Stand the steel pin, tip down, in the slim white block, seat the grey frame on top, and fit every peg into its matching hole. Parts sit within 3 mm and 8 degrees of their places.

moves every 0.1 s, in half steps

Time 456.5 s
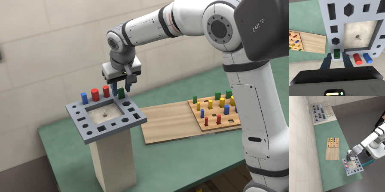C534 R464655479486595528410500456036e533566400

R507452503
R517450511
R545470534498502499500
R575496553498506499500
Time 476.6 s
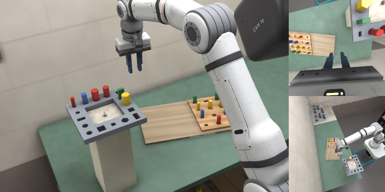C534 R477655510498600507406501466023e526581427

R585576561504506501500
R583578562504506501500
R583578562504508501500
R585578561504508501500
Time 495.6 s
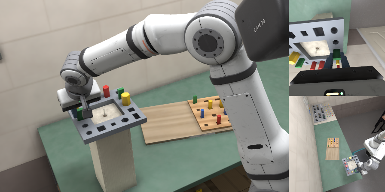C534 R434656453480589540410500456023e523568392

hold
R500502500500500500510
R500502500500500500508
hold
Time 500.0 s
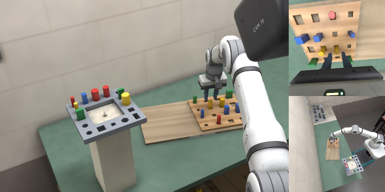C534 R551724559497598517401500484031e556622467

R500528500
R500534500
R501528498502498501500
R501516498
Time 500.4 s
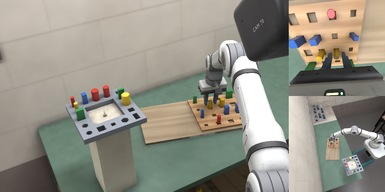C534 R551731559497598517401500483031e556625468

hold
hold
hold
R500500500500500500477
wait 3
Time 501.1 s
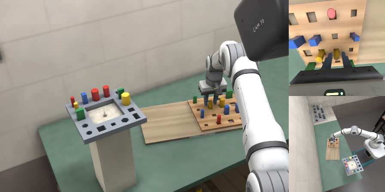C534 R551731559497598517401500483031e556626468

hold
hold
hold
hold
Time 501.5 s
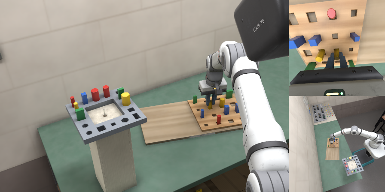C534 R551731559497598517401500483015e556626468

R501490498
R501472498
R498450499
R494434495
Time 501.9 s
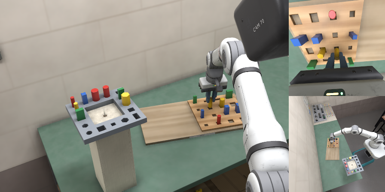C534 R551725559497598518401500483015e556622467

R481422482
R462416461500498500500
R443416443498494499500
R432420432498494499500
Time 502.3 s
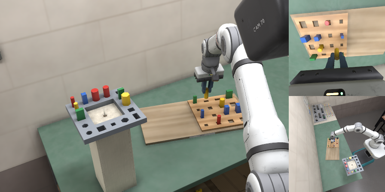C534 R544708551497598518402500481015e553606459

R426424427500494500500
R424426425499494502500
R424426425497494500500
R426428427497494500500
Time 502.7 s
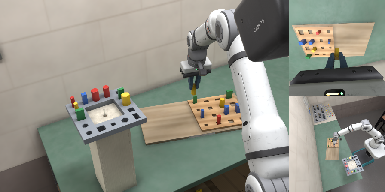C534 R528692535496598518403500477015e546589444

R426426427500494500500
R426426427500494500500
R423426427497494500500
R423428427497494500500
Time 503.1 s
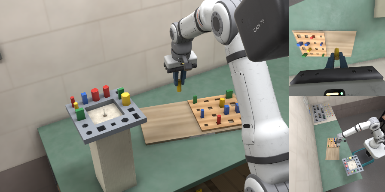C534 R512676519496598517404501472015e541578429

R426426427499494502500
R426426427500494500500
R426426427500494500500
R424426428497494500500
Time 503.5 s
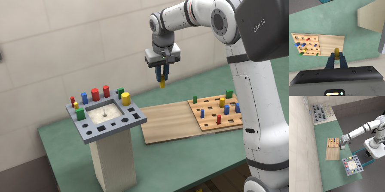C534 R496660503495598518405501468015e538570414

R424428425497494500500
R424430425499494502500
R421438423500494500500
R416450419500494500500
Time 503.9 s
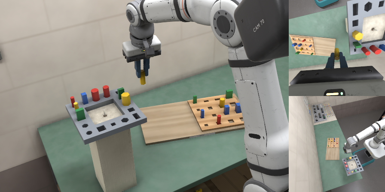C534 R480645486494598517407501464015e537566403

R413464417499494502500
R410478414499494502500
R408490413499494502500
R408498410498494499500
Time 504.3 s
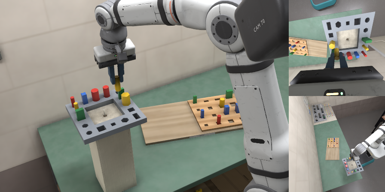C534 R461639467493598517408501460015e533565396

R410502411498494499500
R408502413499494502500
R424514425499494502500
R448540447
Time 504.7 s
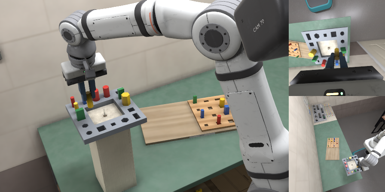C534 R443641449493598516410501456015e526567393

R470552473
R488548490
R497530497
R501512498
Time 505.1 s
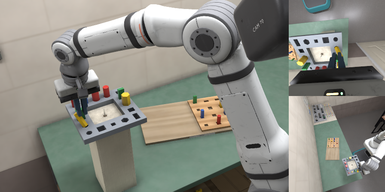C534 R439650445493598516410501456006e522568393

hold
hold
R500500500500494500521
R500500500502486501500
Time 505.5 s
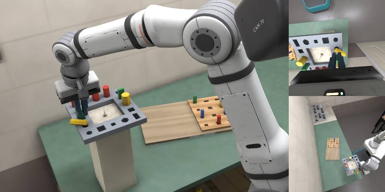C534 R439651445493598516411501454006e522568393

R500500503502480501500
R500500503502478501500
R499500502500476503500
R500500500500474503500
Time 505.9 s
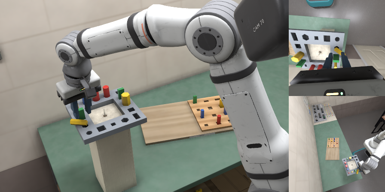C534 R438651445489598515420500440027e524568393

R502500501502476501500
R500502503502476501500
R499502502502476501500
R499500502502476501500
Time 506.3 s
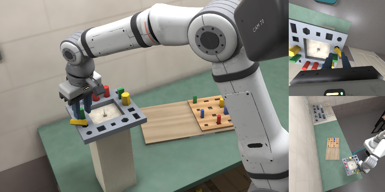C534 R438651445485598514432500426027e525567393

R500500500502476501500
R500500500500476503500
R500500500500474503500
R502500501502474501500
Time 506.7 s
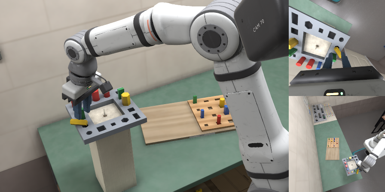C534 R438651446481598511447499415027e526567394

R500502503502476501500
R499502502502478501500
R500504500502478501500
R500506497502480501500
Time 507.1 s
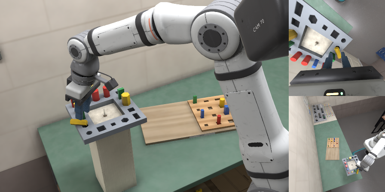C534 R438652446479597508463500407027e526567394

R498506499500482503500
R500506500499484502500
R500508500500486500500
R500506500502488501500
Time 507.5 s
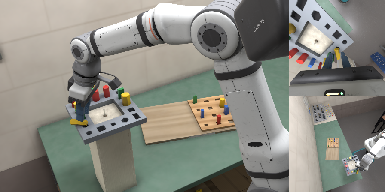C534 R438653446477597506475500403027e526567395

hold
R501500498500498500500
hold
hold
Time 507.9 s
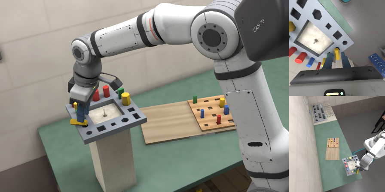C534 R438654445476597505478500402027e526567395

R500512500
R500524500
R499530502500498500500
R499526502
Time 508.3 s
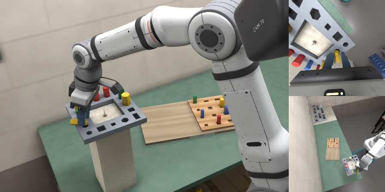C534 R438658446476597505479500402027e525568396

R502516501
hold
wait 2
R500498500500500500483
hold
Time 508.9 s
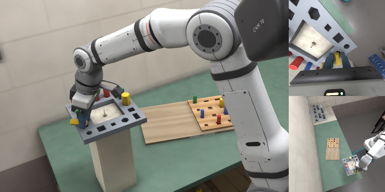C534 R438660446476597505479500402027e524568396

hold
hold
hold
hold
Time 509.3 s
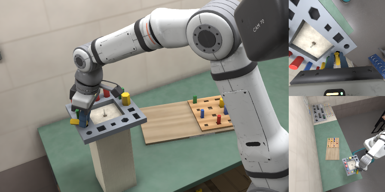C534 R438660446476597505479500402017e525568396

R501496498500498500500
R501488498500494500492
R501484498500486500500
R504490498500478500500
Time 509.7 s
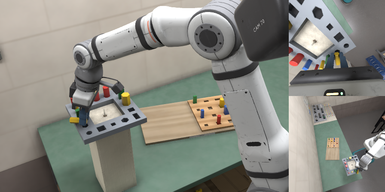C534 R438658445476597503487500401017e525568396

R505498497500472500500
R505500497500468500500
R505500497500468500500
R507500498500468500500
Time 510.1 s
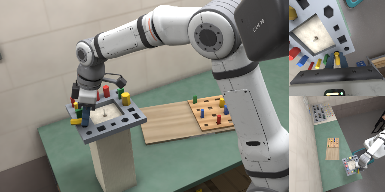C534 R440658445476597498510500400017e525568397

R507500498500468500500
R507500498500468500500
R505498497500468500500
R505498497500468500500
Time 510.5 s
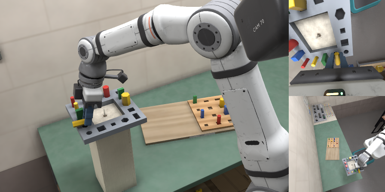C534 R441658444477597492534500406017e525568398

R507500498500468500500
R507500498500468500500
R507500498500468500500
R507500498500468500500
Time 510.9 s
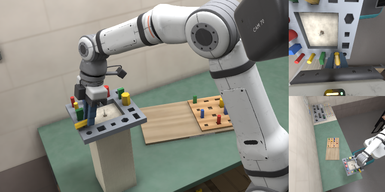C534 R442658444480597486556500417017e524569399

R507500498500470500500
R507500498500472500500
R506504499500476500500
R504512498500484500500
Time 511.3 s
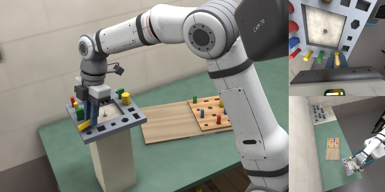C534 R444659444483597483571500429017e523570401

R501514498
R501508498500498500500
hold
R500500500
hold
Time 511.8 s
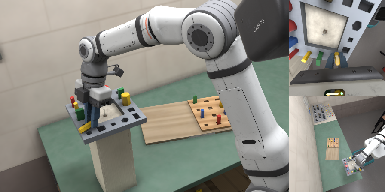C534 R444660444483597482572500431017e523570401

R500500500500500500513
hold
hold
hold
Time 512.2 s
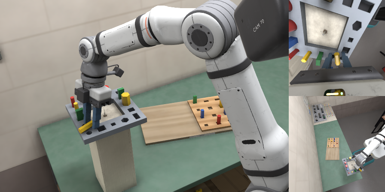C534 R444660444483597482572500431030e523570401

R500492500501500498500
R500478500503500497500
R500474497509500492500
R497482495517500483500
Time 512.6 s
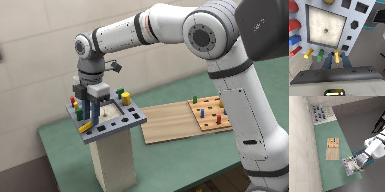C534 R444656443488598487572500431030e523569400

R495490493526500472500
R492494494533500465500
R492494494537500463500
R494494495540500460500
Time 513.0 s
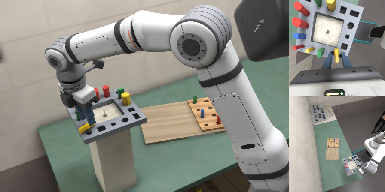C534 R442655442513598513572499431030e517571396

R494498495540500460500
R493500492540500460500
R493500492540500460500
R493500492540500460500
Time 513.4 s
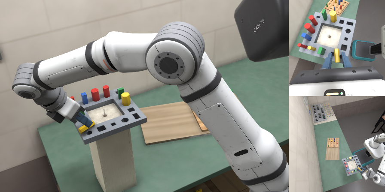C534 R441654440540582541572499430030e504577392

R494502495536500462500
R495502496532498467500
R498500496526498475500
R498498496517500483500
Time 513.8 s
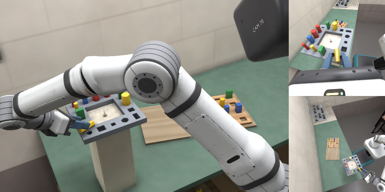C534 R440654439555561557572499431030e493585389

R498498496510500490500
R498500499
hold
R502500501
hold
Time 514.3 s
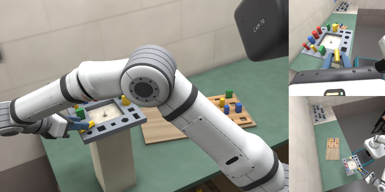C534 R440654439557557559572499431030e491586388

hold
R500508500
R500516500
R500520500
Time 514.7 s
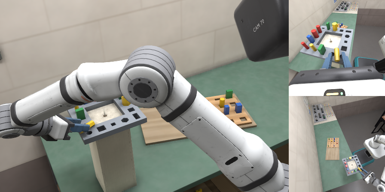C534 R439657439557557559572499431030e491587388

R500518500502500501500
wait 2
R500500500
hold
R500500500500500500480
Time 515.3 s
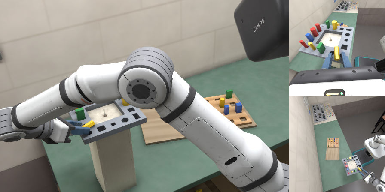C534 R439659439556557559572500431030e490587388

hold
hold
hold
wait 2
R502498501500500500492
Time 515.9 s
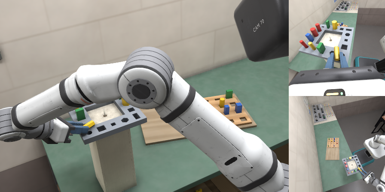C534 R439659439556557559572500431017e490587388

R502486501499500502500
R500474500495500506500
R499476502489502517500
R497484503481506526500
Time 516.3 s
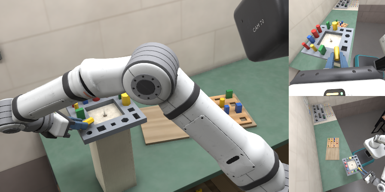C534 R439655439553563557572502431017e493585389

R496488505475508534500
R495486503472508541500
R495484503469508544500
R496486505469510544500
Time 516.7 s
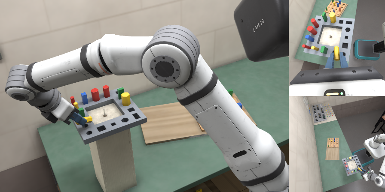C534 R438652440535586538566506425017e504577392

R498490506468510543500
R499492507468508543500
R502492507468508546500
R501490506468510546500
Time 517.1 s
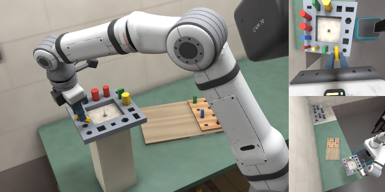C534 R438650442506599513559507419017e516571395

R501494508469510544500
R501498508469508544500
R504502508469508544500
R504502508469508542500
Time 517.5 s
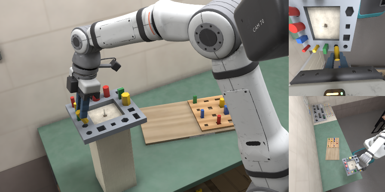C534 R438650443473596490551505414017e527567397

R504502508474508535500
R502502507478506531500
R502500504484504523500
R502500504490504515500
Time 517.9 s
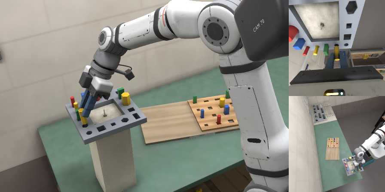C534 R439650445452584476546501411017e531567400

R502500501494502508500
hold
R500500500500500500500
hold
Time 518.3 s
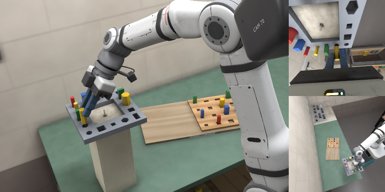C534 R439651445449582474545500411017e531567400

hold
R500508497
R500516497498502499500
R500520497
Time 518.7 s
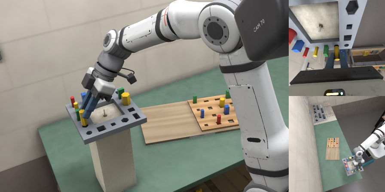C534 R439652445449582475544500410017e531567401

R500520500
R502518501
R500516500
R500508500
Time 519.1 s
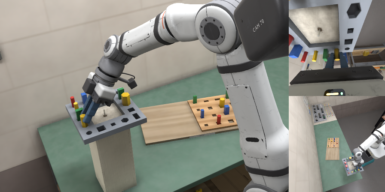C534 R439656445449582474544500410017e530568402

hold
hold
R500502500500500500510
hold
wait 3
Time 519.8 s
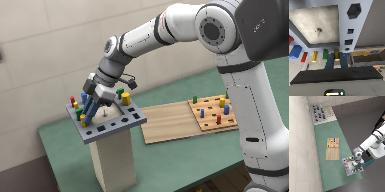C534 R439657445449582474544500410018e530568402

hold
hold
hold
R500490500
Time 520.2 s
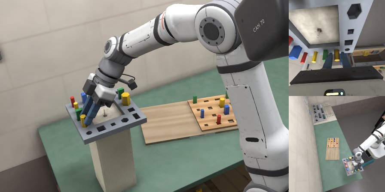C534 R439657445449582474544500410027e529568402

R500474500
R511460506500502497500
R527454517500504497500
R551464536499508494500
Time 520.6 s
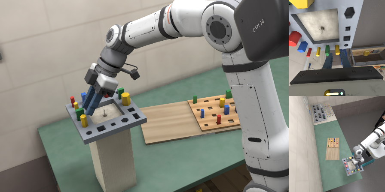C534 R443648448450583476542499409027e532566400

R577482557500512490500
R595498570500516487500
R602502575501516486500
R604508574501516486500
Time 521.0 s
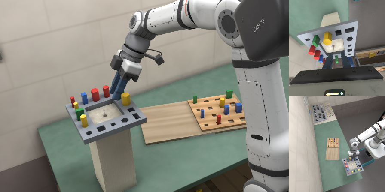C534 R463647463455587482531496405027e539565401

R604516574501518486500
R603530573500518484500
R598544572501518483500
R595558570501518483500
